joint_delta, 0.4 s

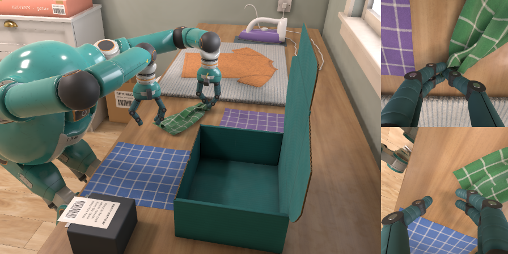R joints 144 40 -81 107 110 -86 53, 410 48 802, -1 0 -100, 73 69 -1, 41, tips 0 -30 144, 12 28 147, -12 28 148. L joints 112 80 -56 102 -82 102 -117, 539 268 793, 0 0 -100, -98 -21 0, 0, tips 0 5 146, 12 -5 147, -12 -5 147. Torso joints 228. Base. Camera 953 -783 1382, -36 77 -53, 91 42 0

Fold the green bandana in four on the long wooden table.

R498442510442489493348496t500503501i500500500m500499500 L497500499500499497499501t500469478i500527485m500525485 T502
